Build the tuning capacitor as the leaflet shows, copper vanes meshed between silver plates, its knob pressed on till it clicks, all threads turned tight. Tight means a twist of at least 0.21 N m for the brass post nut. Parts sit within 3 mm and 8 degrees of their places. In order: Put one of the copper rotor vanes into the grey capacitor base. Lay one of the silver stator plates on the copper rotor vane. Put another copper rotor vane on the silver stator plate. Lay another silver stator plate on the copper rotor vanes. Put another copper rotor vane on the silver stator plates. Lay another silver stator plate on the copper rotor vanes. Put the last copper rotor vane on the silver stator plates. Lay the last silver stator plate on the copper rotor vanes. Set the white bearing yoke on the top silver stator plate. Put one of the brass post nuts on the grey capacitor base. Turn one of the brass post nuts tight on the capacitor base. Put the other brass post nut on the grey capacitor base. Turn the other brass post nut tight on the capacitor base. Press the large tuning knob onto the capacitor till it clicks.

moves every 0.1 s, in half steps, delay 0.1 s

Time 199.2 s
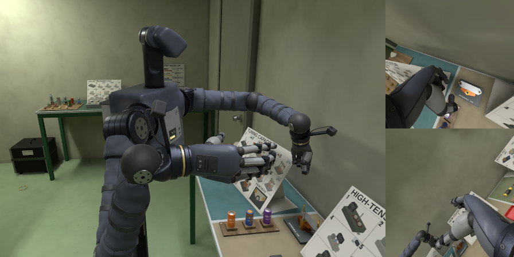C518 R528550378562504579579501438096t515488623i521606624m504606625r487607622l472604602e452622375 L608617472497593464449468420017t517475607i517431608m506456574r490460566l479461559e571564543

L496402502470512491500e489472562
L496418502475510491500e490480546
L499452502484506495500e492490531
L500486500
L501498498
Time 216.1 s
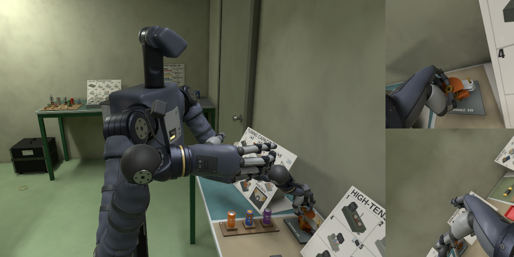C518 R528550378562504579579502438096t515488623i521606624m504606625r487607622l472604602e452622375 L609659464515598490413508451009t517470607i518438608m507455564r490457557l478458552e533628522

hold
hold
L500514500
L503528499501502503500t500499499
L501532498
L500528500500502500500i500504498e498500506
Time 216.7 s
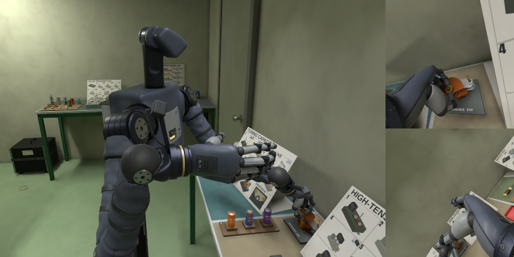C518 R528550378562504579579501438096t515488623i521606624m504606625r487607622l472604602e452622375 L609662464514598490413507452009t517470607i518438608m507455564r490457557l478458552e533629522

L499522502t500499500i500501500
L501512503t500501500i500499500
Lt500502500i500498500
Lt500504500i500497500
Lt500504500i500496500
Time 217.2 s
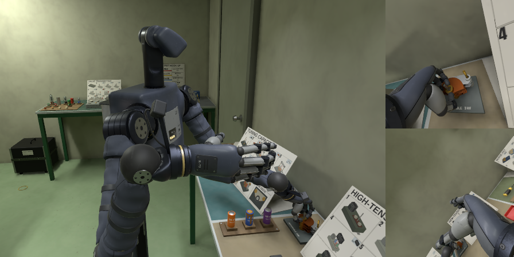C518 R527550378562504579579501438096t515488623i521606624m504606625r487607622l472604602e452622375 L609666464514598490412507452011t517472607i518436608m507455564r490457557l478458552e532629523

Li499495500m500501505r500500502l500501501
Lm500501507r500503504l501503503
L500498500m500501507r500503504l500501503
L500492500m500500505r500501502l501502503
L500484500r500500502l501501503
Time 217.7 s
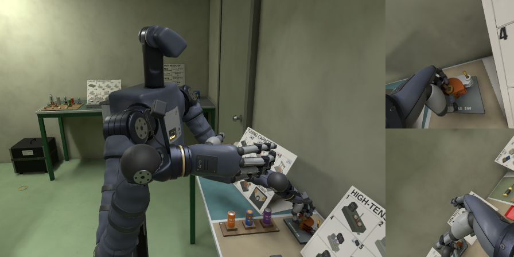C518 R528550378562504579579501438096t515488623i521606624m504606625r487607622l472604602e452622375 L609666464514598490412507452017t517476607i517431608m507456571r490460561l478460555e532629523

L500476500m500500502r500500502l501501503
L500468500r500500502
L500458500r500500502l500500502
L496450502500502500500t500499499i500501499r500500503
L486438510497512498500r500500502
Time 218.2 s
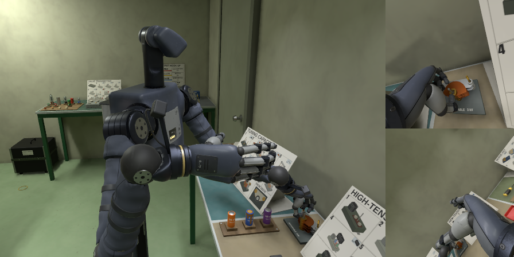C518 R528550378562504579579501438096t515488623i521606624m504606625r487607622l472604602e452622375 L609659464514598490412507452017t517476607i517431608m507457574r490460564l479461558e534628522

L476428523492522495500t500499500i500501500e504506557
L466418531490530494500t500499500e509502579
L461410535488534493500e506498580
L460406541489534491500e501496577
L459408545489534491500e499494577
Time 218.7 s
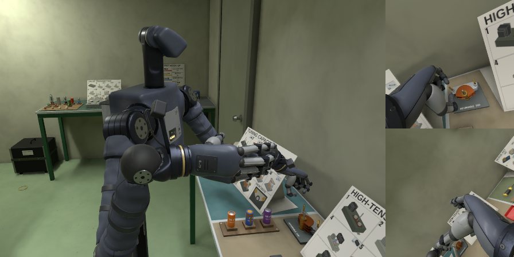C518 R528550379562504579579501438096t515488623i521606624m504606625r487607622l472604602e452622375 L603638470516597479405510471015t517474606i517432608m507457574r490460566l479461559e535628537

L461418558491532492500e496490585
L462428575492528495500
L465444589492524497500
L467458597494520498500
L470470604497516501500
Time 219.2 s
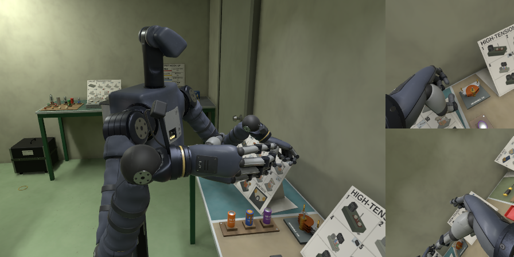C518 R528550378562504579579502438096t515488623i521606624m504606625r487607622l472604602e452622375 L592617487515593467401515497015t517474606i517432608m507457574r490460566l479461559e532625560

L473478606499512502500
L475486607500508504500
L475492607500508504500
L475494607501506506500
L474494609501504506500e416482551
